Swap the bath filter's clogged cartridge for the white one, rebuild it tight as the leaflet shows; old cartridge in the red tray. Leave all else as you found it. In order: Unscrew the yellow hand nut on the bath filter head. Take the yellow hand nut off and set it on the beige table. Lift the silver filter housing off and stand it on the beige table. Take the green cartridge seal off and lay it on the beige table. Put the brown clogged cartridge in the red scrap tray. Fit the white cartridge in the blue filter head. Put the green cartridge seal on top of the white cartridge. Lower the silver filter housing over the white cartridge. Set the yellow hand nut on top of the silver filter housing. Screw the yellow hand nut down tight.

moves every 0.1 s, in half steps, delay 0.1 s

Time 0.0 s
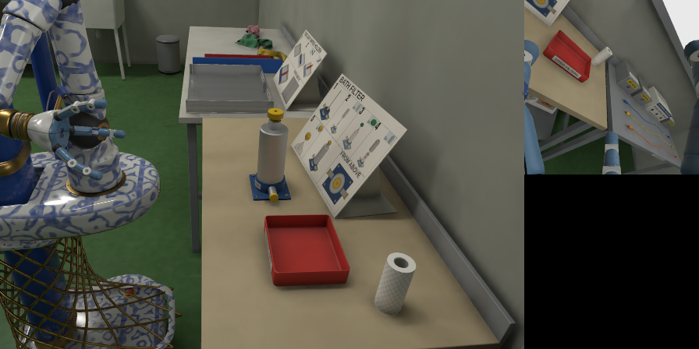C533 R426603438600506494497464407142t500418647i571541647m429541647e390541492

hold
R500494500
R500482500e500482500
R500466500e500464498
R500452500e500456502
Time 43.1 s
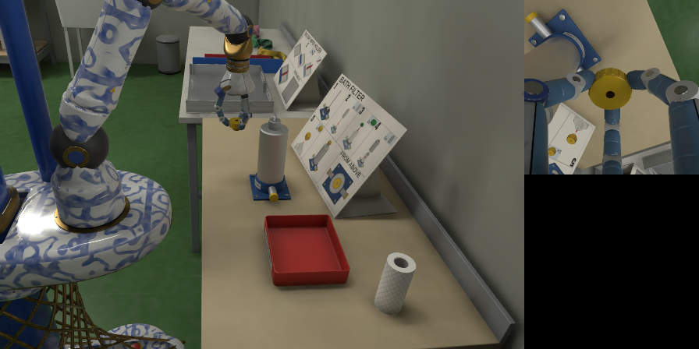C533 R488625510500600500454500589034t500473645i521512646m480513646e447530448

R470564505500604500500
R472570503502606500500
R472582503502598500500
R476598503500572500500
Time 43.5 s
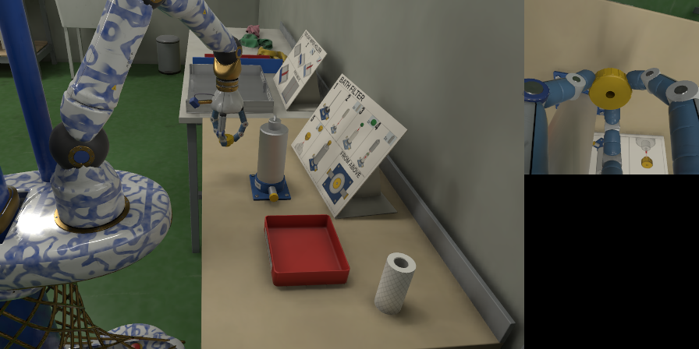C533 R481640511500600500531500595034t500473645i521512646m480513646e447531454

R480606502500544500500
R488592501502520500500
R494568499
R498542498
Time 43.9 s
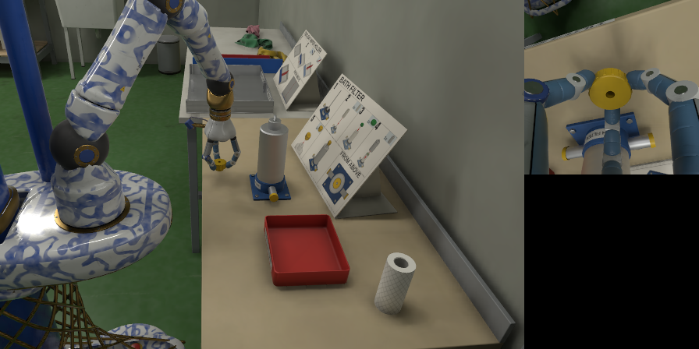C533 R477661512500600500564500577034t500473645i521512646m480513646e452537464

R498524500
R500516500t499528486m534481475
R500514500t499522490i468483479m528484482
R500508500t499519492i471485482m525486485
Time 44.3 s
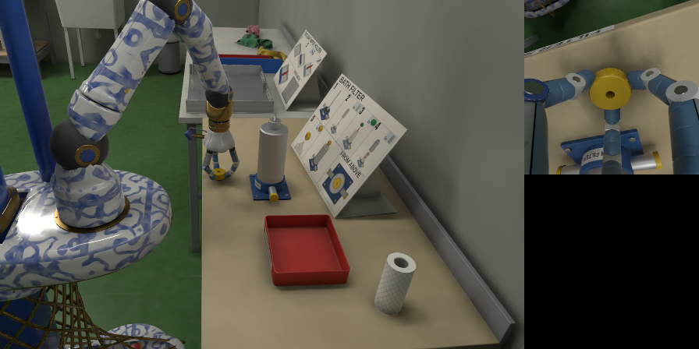C533 R477668512500600500564500577034t500473645i521512646m480513646e455541467

Rt499522490i469483479m528485482
Rt499525488i466481475m532483478
Rt499528486i463480472m535481475
Rt500519492i473485484m525486486
Rt500505499i493496498m506497498
Rt500499500i501500500m499500500
Rt500498500i501501500m499501500
Rt500498500i501501500m499501500
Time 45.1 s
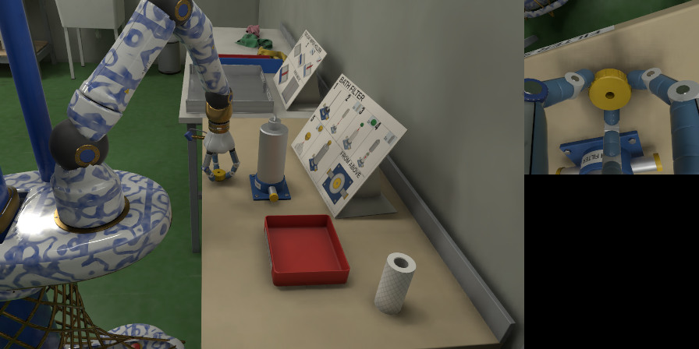C533 R477668512500600500564500577037t500471646i522513646m478513646e455541468

Rt500498500i501501500m499501500
Rt500493500i508504500m493504500
Rt500487500i514507500m487507500
Rt500483500i516509500m484509500
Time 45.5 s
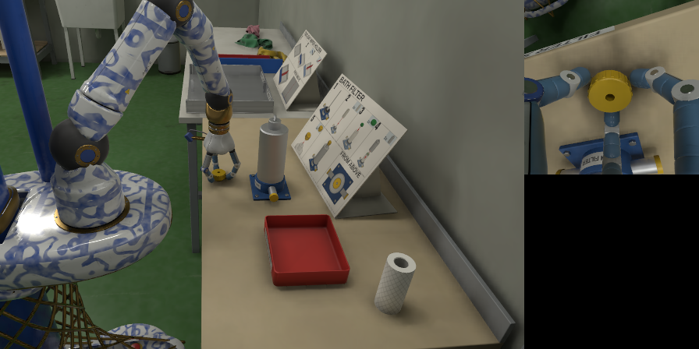C533 R477669512500600500564500577048t500466646i527516646m473516646e456541468

Rt500482500i516509500m483509500
Rt500485501i514508500m486508500
Rt500492501
Rm495503500
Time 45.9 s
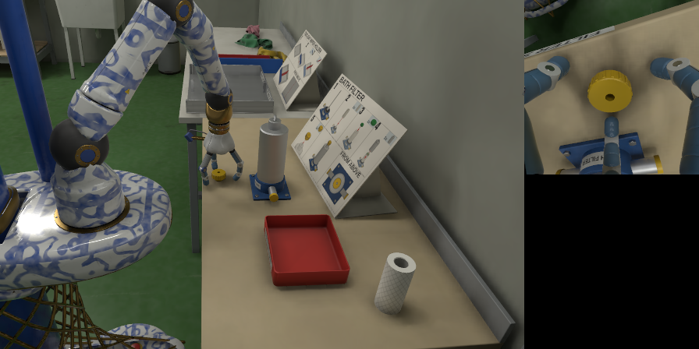C533 R477669512500600500564500577090t500445647i545526647m455526646e456541468

hold
hold
hold
R500492500
R500466500
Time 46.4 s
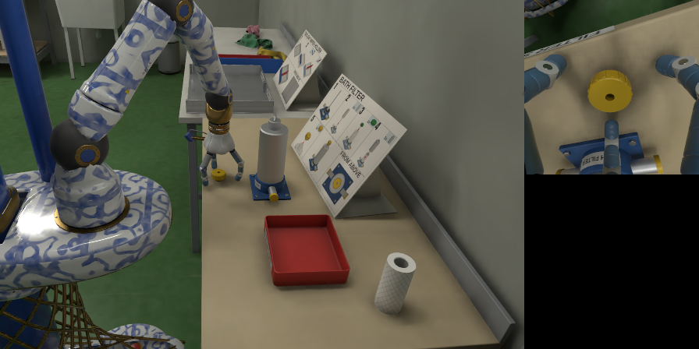C533 R477669512500600500564500577096t500444647i548528647m452528646e455541468

R502434500
R502406498500504500500
R504388500500508500500
R508378499498510502500
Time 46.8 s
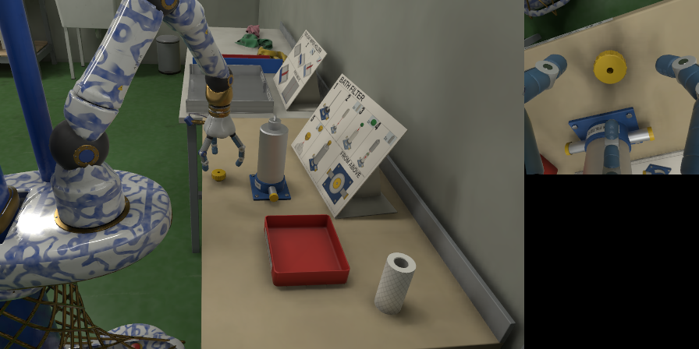C533 R477653511501600501565499576096t500444647i548528647m452528646e450535462

R516374498498510502500
R522372498500512502500
R532374495500514500500
R546380493498514500500
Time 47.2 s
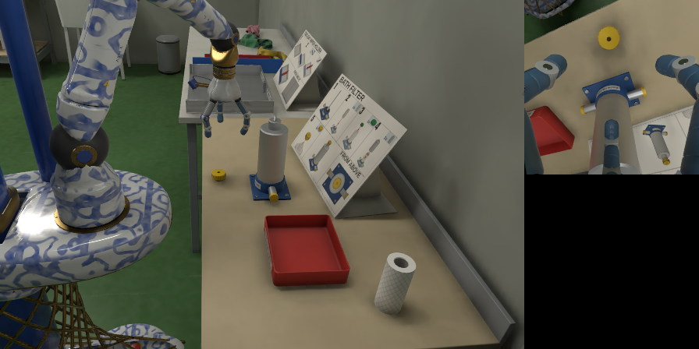C533 R481626511500600501571499570096t500444647i548528647m452528646e439528452

R561390489498514502500
R583412483498512502500
R600446477498512500500
R608498474498512500500
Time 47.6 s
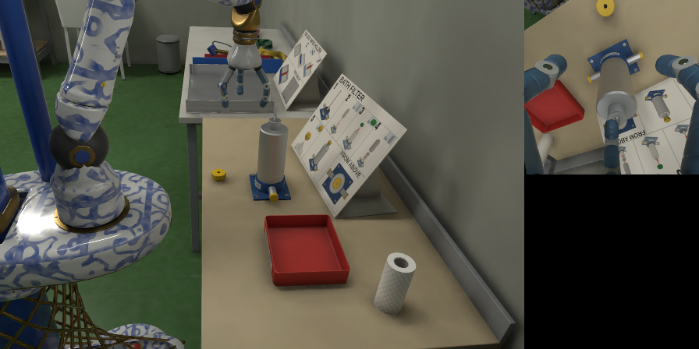C533 R495604508500600500578500563096t500444647i548528647m452528646e439527450

R600544475500512498500
R572576480500510498500
R543584485500506498500
R519574492
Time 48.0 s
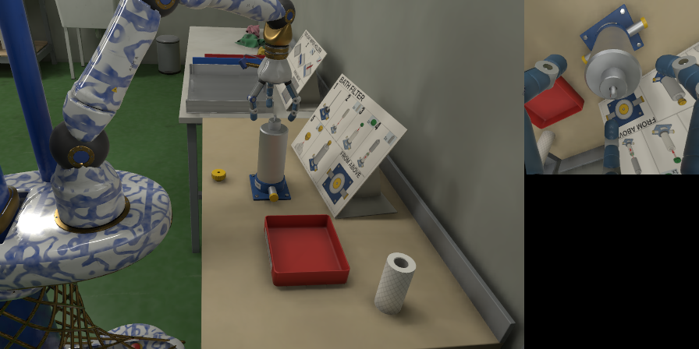C533 R513614504499600500582501557096t500444647i548528647m452528646e452533453

R504558498
R500546500
R500538500
R500522500
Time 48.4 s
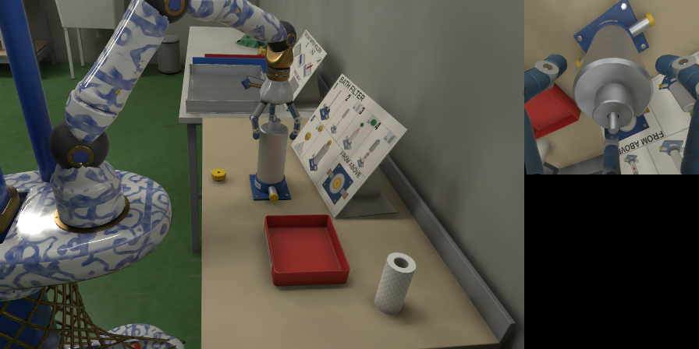C533 R515626503500600500583500556096t500444647i548528647m452528646e456536454

hold
hold
hold
Rt500504500i497498500m504498500
Rt500505500i496497500m505497500
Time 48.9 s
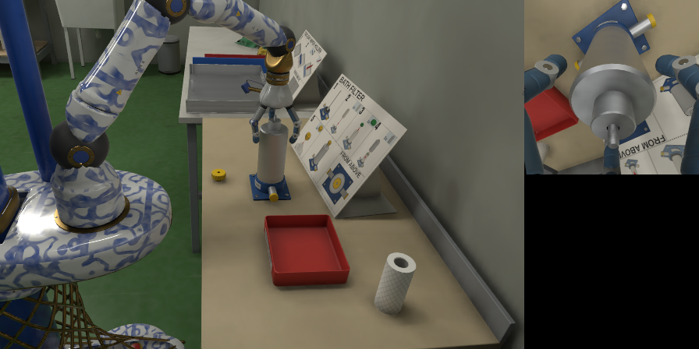C533 R515628503500600500583500556096t500444647i548528647m452528646e457536454

Ri496497500
Rt500503500i496498500m505497500
Rt500502500i495498500m504497500
Rt500504500i495498500m504497500
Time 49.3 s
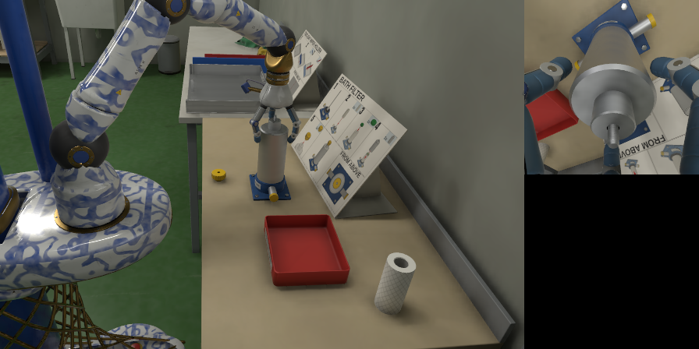C533 R515628503500600500583500556084t500449647i543525647m457525646e457536454

Rt500504500i496498500m504497500
Rt500505500i496497500m504498500
Rt500505500i500499500m500501500
Rt500505500i501500500m500501500
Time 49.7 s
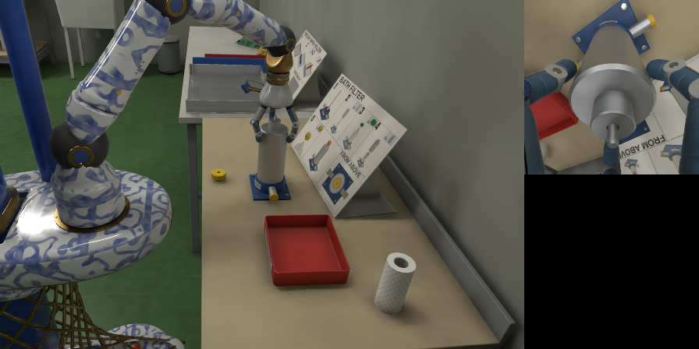C533 R515628503500600500583500556076t500454647i540523647m460523647e457536454

Rt500502500i498499500m503499500
Rt500514496i480489495m520488495
Rt500527492i465480487m535480487
Rt500534488i458476480m542476480
R500488500t500533488
R500456500
R500420500
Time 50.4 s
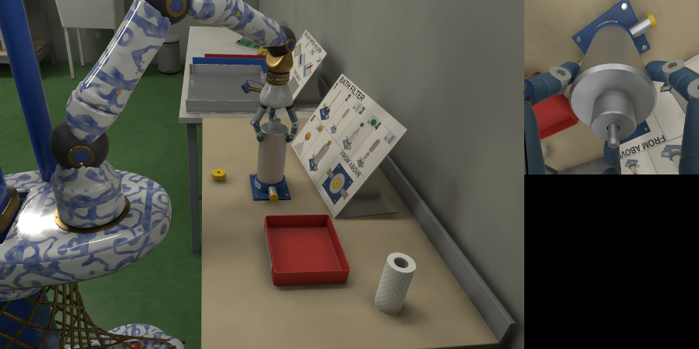C533 R515628503500600500583500556071t500458646i539523646m462522646e456536454

R498394498
R500386500
R500384500
R500386500
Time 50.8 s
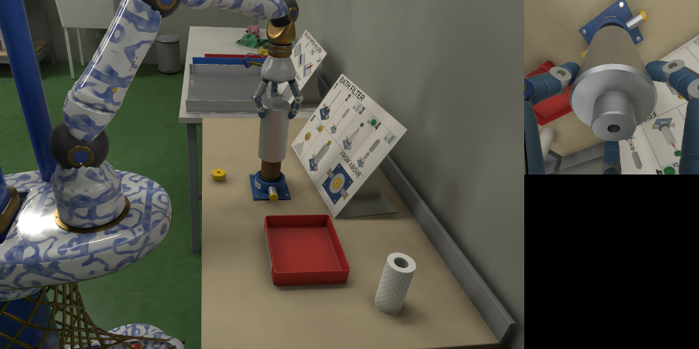C533 R515608503500600500583500556071t500458646i539523646m462522646e452533453

R498388500
R500394500
R500410500
R500434500
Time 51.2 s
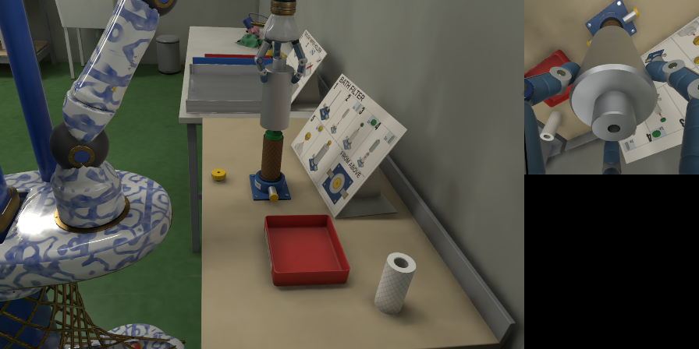C533 R515584503500600500582500557071t500458646i539523646m462522646e451533453

R500466500
R500490500
hold
hold
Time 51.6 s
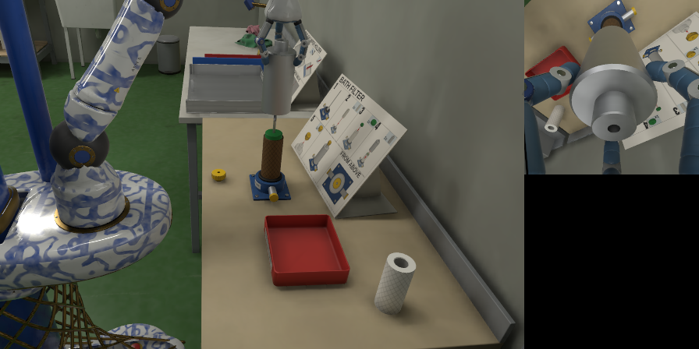C533 R515575503500600500582500557071t500458646i539523646m462522646e453534455

R491476513500498500500
R481464532500494500500
R464494558500490500500
R448536578500486500500
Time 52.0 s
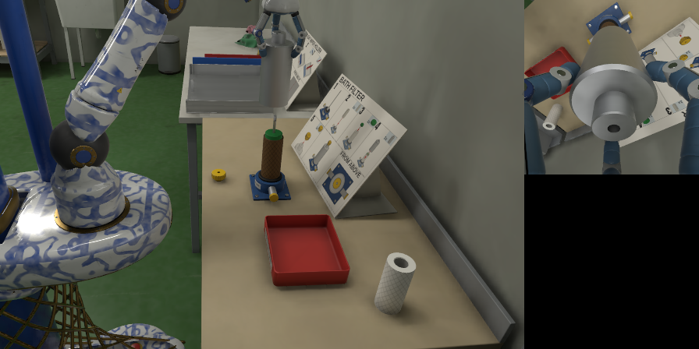C533 R512571508500600500581500559071t500458646i538523646m462522646e454536458

R441568581500482500500
R442588575500480500500
R447604564502478500500e490496505
R452612554502478502500
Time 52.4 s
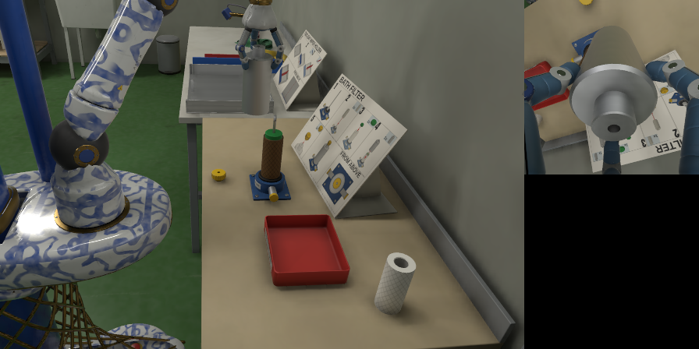C533 R500588525500600499572500570071t500458646i539523646m462522646e450535462

R458618541502480502500
R466622534502482500500
R473624525502488500500
R480622516502494500500
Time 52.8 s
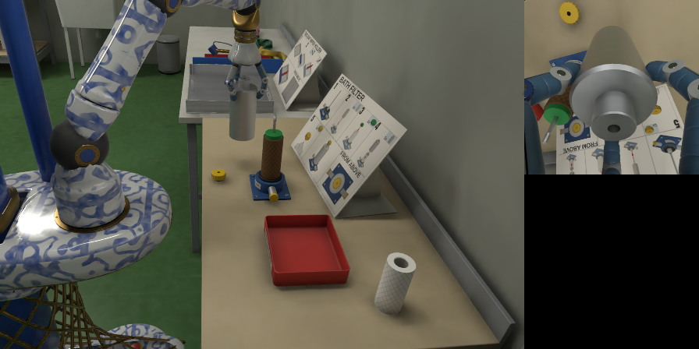C533 R491614534500600499561500579071t500458646i539523646m462522646e450537465

R489600507
R494574503
R498546498
R500526498500500500500
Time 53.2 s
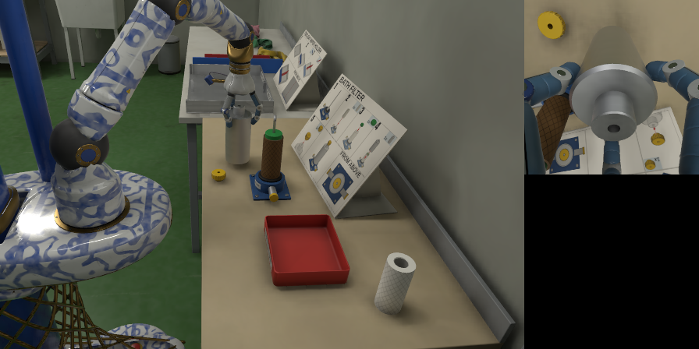C533 R489635536500600500560500580071t500458646i539523646m462522646e454541469

R502514498
R500512500
R500508498
hold
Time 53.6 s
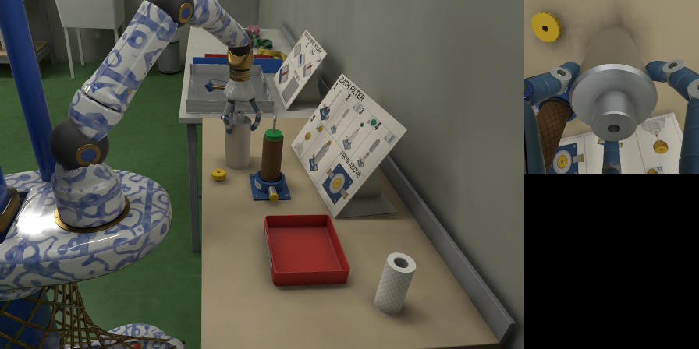C533 R489639536500600500560500580071t500458646i539523646m462522646e455542470

Rm541478480
hold
R500502500t500524493i467481488m532482488
Rt500508498i488493498m511493498
Rt500499500i500500501m499500500
Rt500499500i501501500
Rt500499500i501501500m499501500
Rt500499500i501501500m499501500
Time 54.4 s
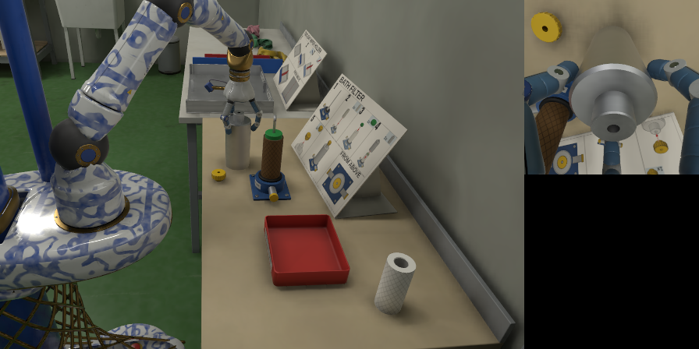C533 R489639536500600500560500580076t500455646i541524647m460523646e455542470

Rt500494500i504502500m496503500
Rt500489500i508504500m492504500
Rt500492500i506503500m494503500
Ri502501500
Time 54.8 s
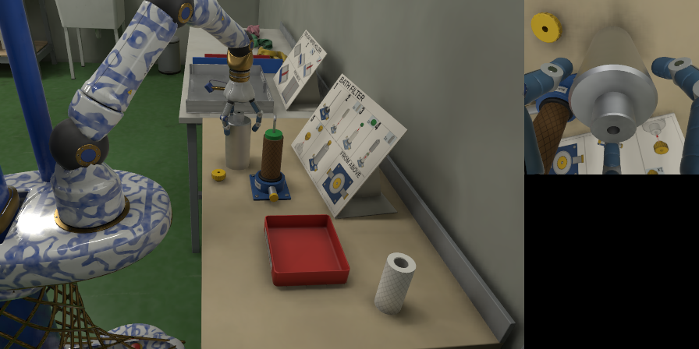C533 R489639536500600500560500580089t500447646i546527647m455526646e455542470

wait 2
R500494500
R500470500
R504442496
R520418482500508500500
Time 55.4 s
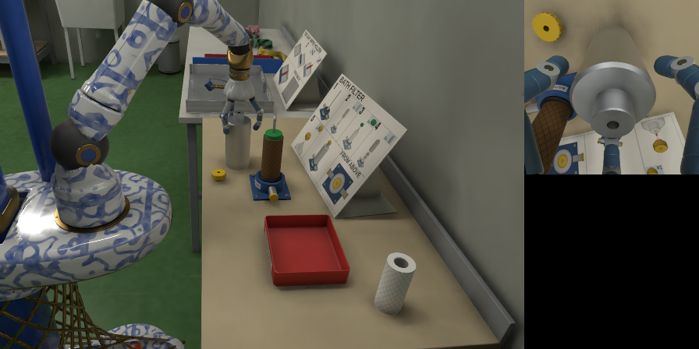C533 R489636536500600500560500580092t500446646i547527647m454527646e454541470

R540404463500518500500
R559412437500524500500
R573428415500528502500
R580446401498530502500
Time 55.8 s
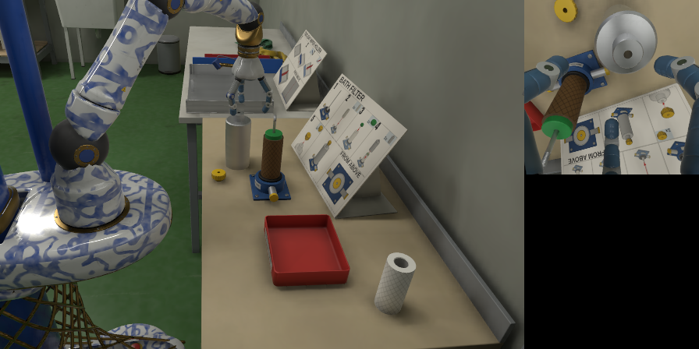C533 R497618528501600500569499573092t500446646i547527647m454527646e452536463

R575458399498528500500
R557472415500520500500
R539482435500512500500
R520492466
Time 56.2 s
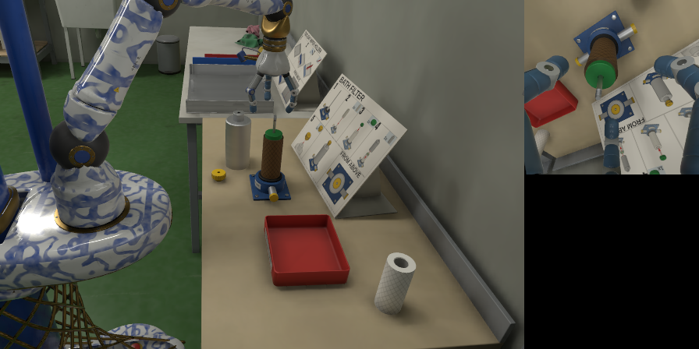C533 R512608508500600501581500558092t500446646i547527647m453527646e452534454

R507498489
hold
hold
R500526500t500506500i495497500m505497500
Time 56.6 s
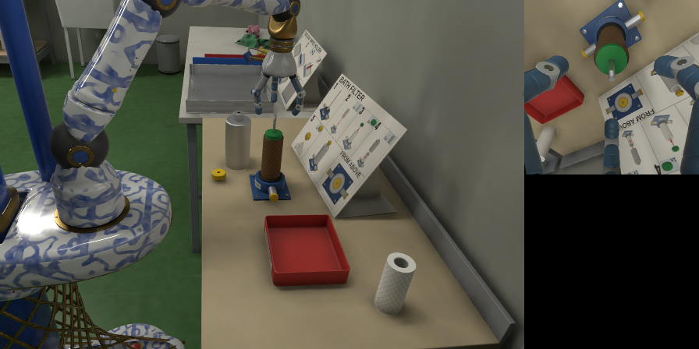C533 R515607503500600501583500556092t500446646i547527647m453527646e453533452

R500550500i491495500
R500562500498500498500t500506500i496497500
R500562500t500505500i496497500m504497500
R498558500t500505500i497498500m504497500
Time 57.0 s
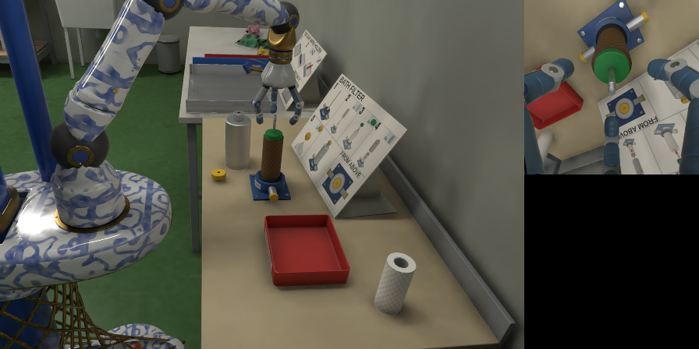C533 R515616503500600500583500556080t500451646i541524647m458525646e454535453

R498550500t500508499i489494498m511494499
R498530500t500501500i499499500m502499500
Ri501501500
Rt500498501m497502501
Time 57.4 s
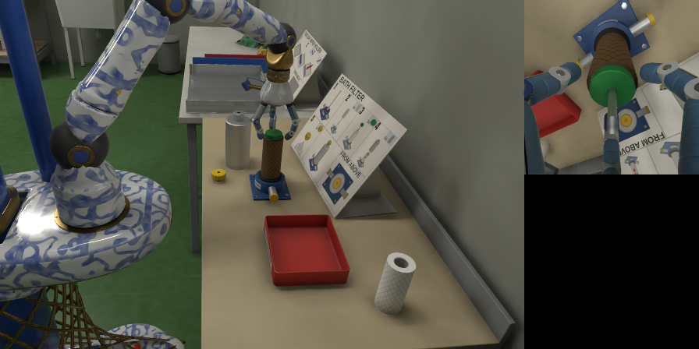C533 R515627503500600499583500556065t500458646i534520646m465520646e456536454

hold
Rt500503500i498499500m502499500
Rt500505500i496498500m504497500
Rt500505500m504497500
Rt500505500i496498500m504498500
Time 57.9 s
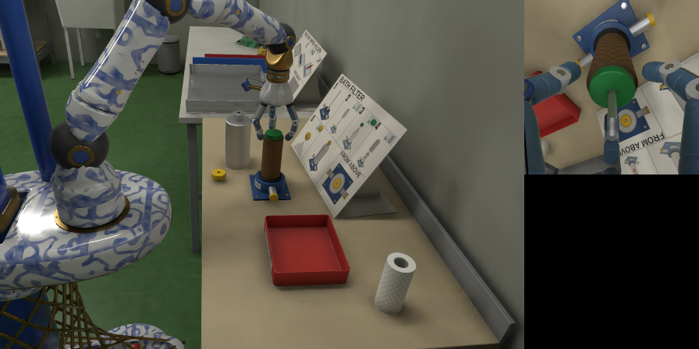C533 R515627503500600499583500556067t500459646i536521646m464521647e456536454

Rt500505500i496498500m504498500
Rt500505500i496498500m504498500
Rt500505500i496497500m504498500
Rt500505500i496497500m504498500
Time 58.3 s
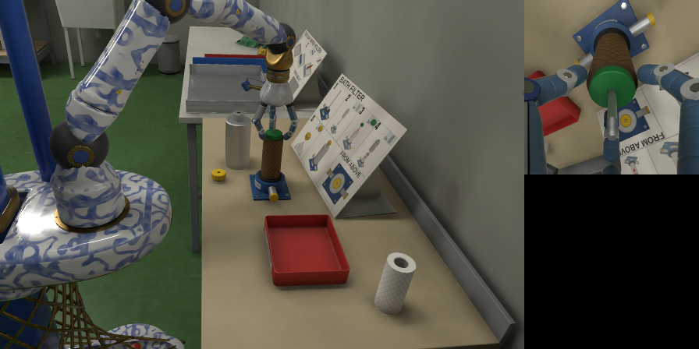C533 R515627503500600499583500556056t500465647i531518646m468518647e456536454

Rt500505500i496498500m504498500
Rt500505500i496498500m504498500
Rt500505500i496498500m504497500
Rt500501500i499499500m502499500
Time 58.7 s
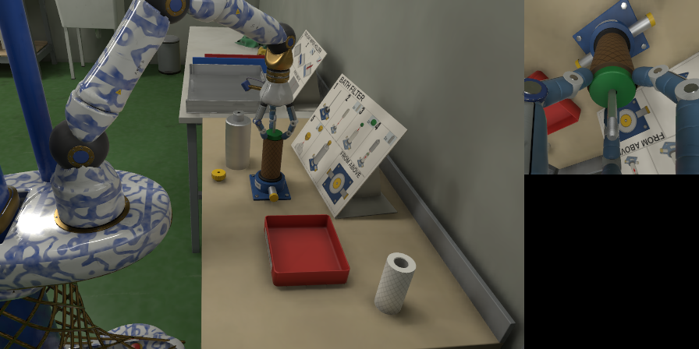C533 R515627503500600499583500556045t500471647i527516647m473516647e456536454

Rt500504498i494497498m506496498
Rt500508497i490494496m510494496
R500496500t500509497i489493496m511493496
R500472500m511494496
R500446500
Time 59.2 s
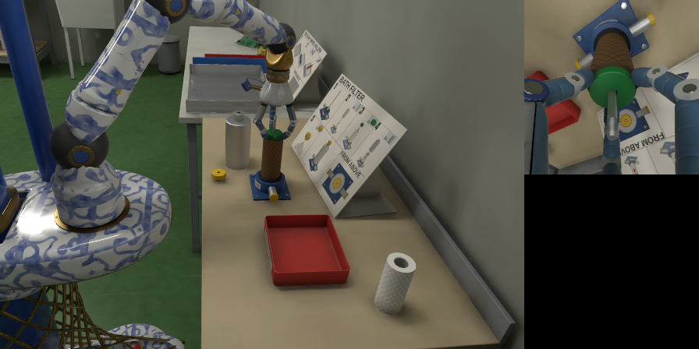C533 R515626503500600499583500556043t500472646i526515646m474515646e456536454

R500430498i490495496
R500426500i489495496m510494496
R500432500
R500444500
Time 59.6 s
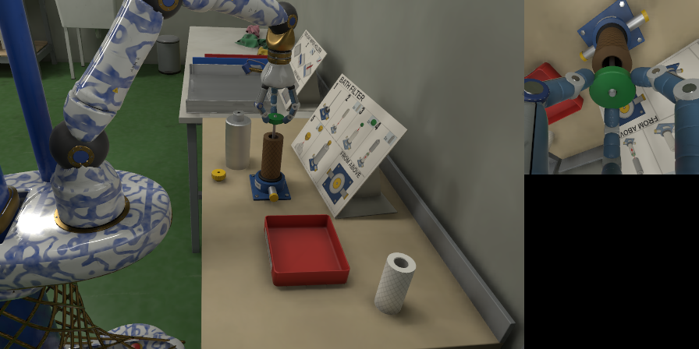C533 R515613503501600500583500556043t500472646i526515646m474515646e453534453

R500468500
R500490500
hold
hold
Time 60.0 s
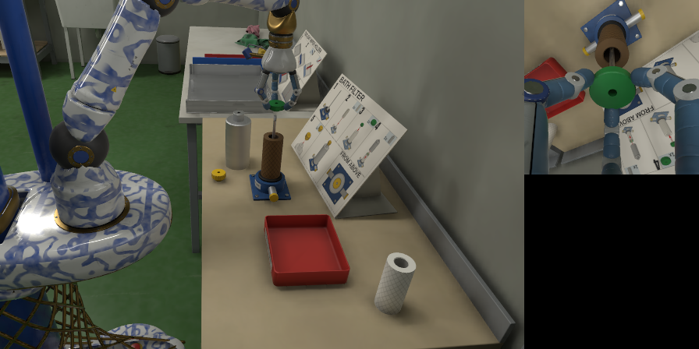C533 R515605503500600499583500556043t500472646i526515646m474515646e452533453

R491484491500502500500
R478476480
R460504464
R449546453500502500500
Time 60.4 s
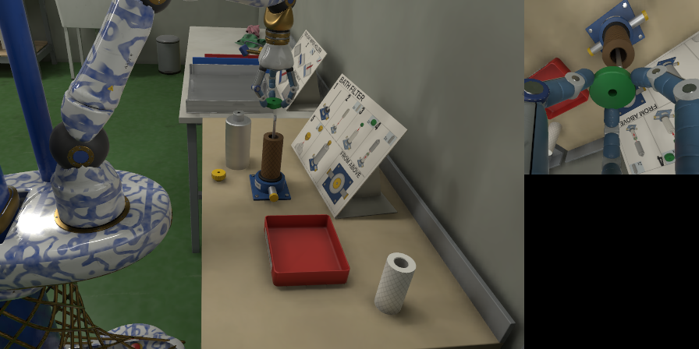C533 R511603500501600500583500556043t500472646i526515646m474515646e449531451

R444578448500504502500
R444594450
R449602455500504502500
R453608459
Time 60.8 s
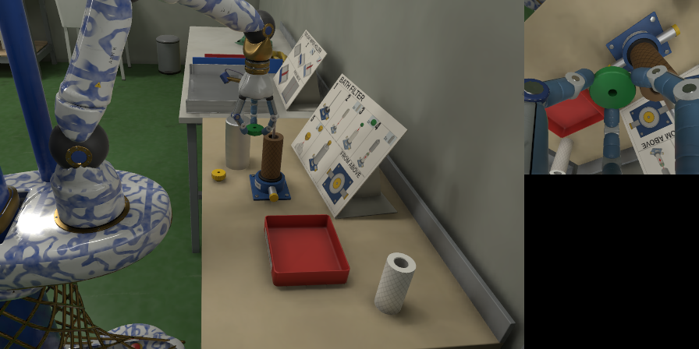C533 R500621490500600500584500554043t500472646i526515646m474515646e440526446

R460612464500502500500
R466616469500502500500
R473616475500502500500
R480610482
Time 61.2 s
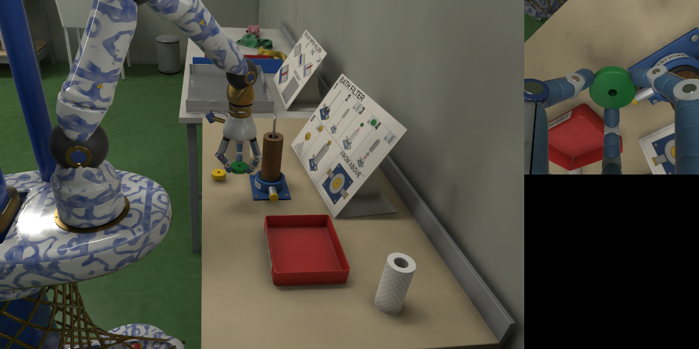C533 R491646482500600500585500552043t500472646i526515646m474515646e443528446

R487590489
R493566495
R498542498
R500526500
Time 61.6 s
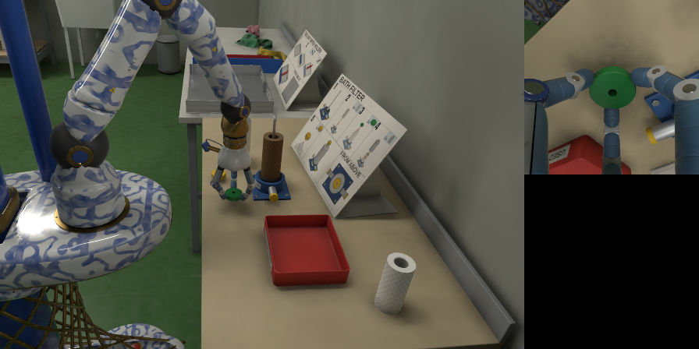C533 R489664480500600500585501552043t500472646i526515646m474515646e454534451

R500518500
R500516500
hold
hold
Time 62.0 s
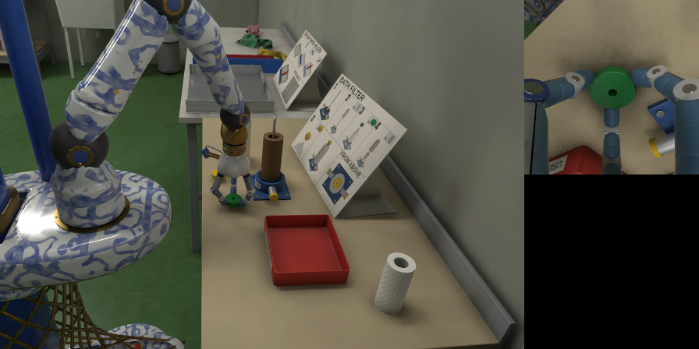C533 R489668480500600500585500552043t500472646i526515646m474515646e457536453

hold
R500500500
Rt500506498i492496498m507495498
Rt500502499i497499499m503498499
Rt500499500i501500500m499500500
Rt500499500i501501500m499501500
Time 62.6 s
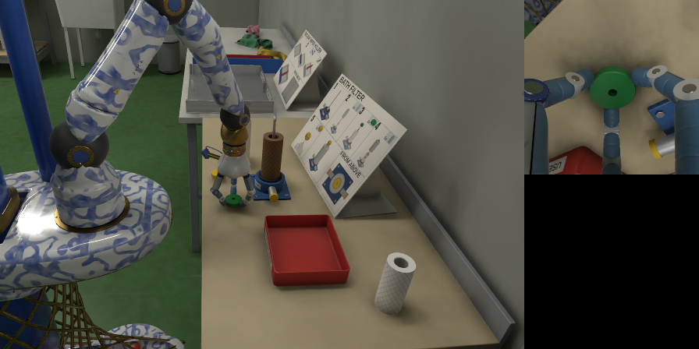C533 R489668480500600500585500552045t500471646i527516646m473515647e457536453

Rt500498500i501501500m499501500
Rt500498500i502501500m498501500
Rt500493500i505503500m495503500
Rt500489500i509505500m491505500
Rt500486500i512507500m488507500
Ri508505500m492505500
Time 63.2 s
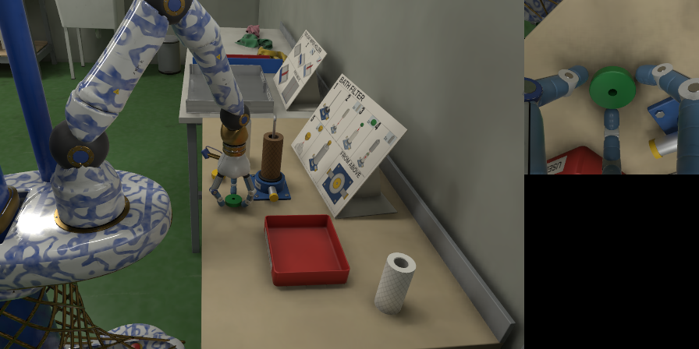C533 R489668480500600500585500552058t500463647i532519647m468519647e457536453

hold
Rm498501500
hold
Ri501500500
R500494500
R500470500
